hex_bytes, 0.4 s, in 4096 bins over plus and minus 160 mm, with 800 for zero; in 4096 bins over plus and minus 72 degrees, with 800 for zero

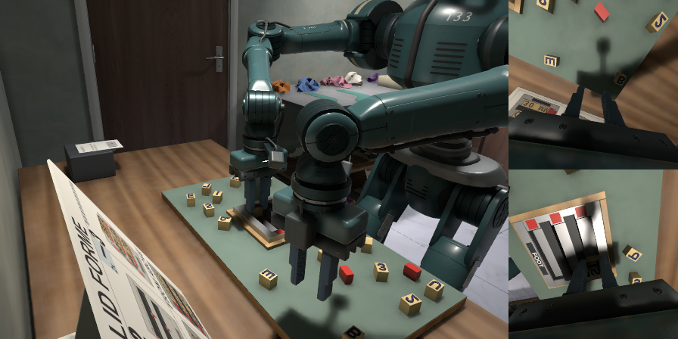R 19 362 677, 0 100 0, -84 0 -55, 23. L 87 320 386, 2 100 0, 72 -2 -69, 33. Base. Camera 423, 1 39 92, 100 -4 0

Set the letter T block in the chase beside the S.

7FC7FF83B800800800DFE800800800800800800B3B800800800
